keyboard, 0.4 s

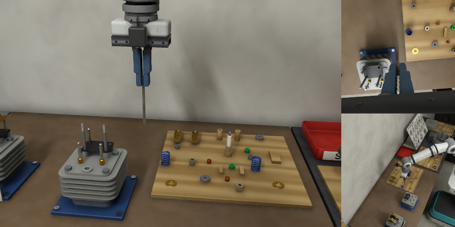R -56 217 678, 0 100 0, 99 0 -12, 4. Base. Camera 450, 0 40 92, 100 0 0

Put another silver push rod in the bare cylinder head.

> a59 f13 s38 x4
